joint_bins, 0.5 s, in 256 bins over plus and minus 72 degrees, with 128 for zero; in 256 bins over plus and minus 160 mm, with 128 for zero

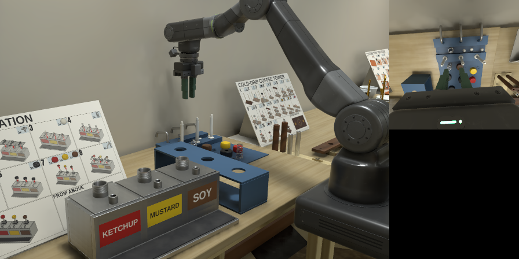R joints 1 54 43 0 82 -2, 731 -71 207, 0 1 -100, 2 -100 -1, 25. Torso joints 438. Base. Camera -300 997 503, 66 -70 -28, -73 -69 1

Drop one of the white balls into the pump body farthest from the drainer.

135 143 123 128 118 121 58 128 128 128 128
